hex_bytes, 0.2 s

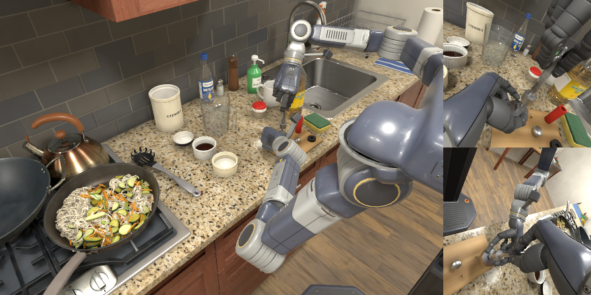R 192 564 879, -14 99 8, -24 5 -97, 0, tips 14 38 124, 22 46 124, 5 58 125, -10 42 56, -22 41 51. L 184 676 878, 48 50 72, 83 0 -56, 18, tips 15 -24 124, 15 -70 125, 6 -43 74, -10 -40 66, -21 -39 60. Base. Camera 759, -3 64 77, 100 4 0

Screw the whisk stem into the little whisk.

807807854800800800FFF800800800800800800800800800800800800800800800800800800800800800CC6800800800800800800800800800800800800800800800800800800
